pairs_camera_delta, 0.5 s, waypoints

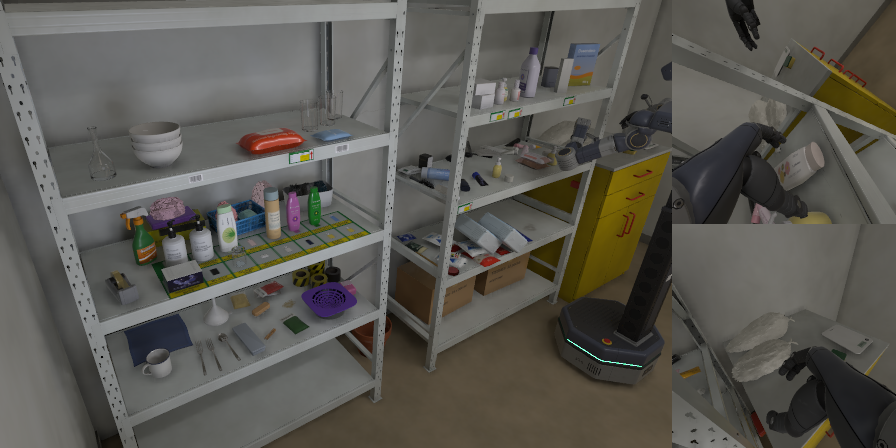R 1667 -573 2651, -58 58 58, 37 -44 82, 53, tips 15 13 124, 24 81 125, 6 81 126, -10 40 66, -22 39 59. L 1350 -431 2605, -18 60 78, -77 41 -50, 88, tips 15 4 125, 24 -98 126, 6 -99 126, -10 -40 66, -21 -39 60. Base. Camera 942, 0 -88 -47

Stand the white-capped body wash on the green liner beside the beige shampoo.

R: position x=+0 y=+0 z=+0 rotation rx=+0.0 ry=+0.0 rz=+0.0 thumb thumb_x=+0 thumb_y=+0 thumb_z=+0 index index_x=+0 index_y=+0 index_z=+0 middle middle_x=+0 middle_y=+0 middle_z=+0 ring ring_x=+0 ring_y=-1 ring_z=-1 little little_x=+0 little_y=+1 little_z=+0 | L: position x=-9 y=-22 z=+92 rotation rx=-0.2 ry=+5.3 rz=+12.7 grip=+2 thumb thumb_x=+0 thumb_y=+1 thumb_z=+0 index index_x=+0 index_y=-1 index_z=+0 middle middle_x=+0 middle_y=+0 middle_z=+0 ring ring_x=+0 ring_y=+0 ring_z=+0 little little_x=+0 little_y=+0 little_z=+0 | base forward=+0 left=+0 turn_left=+0.0
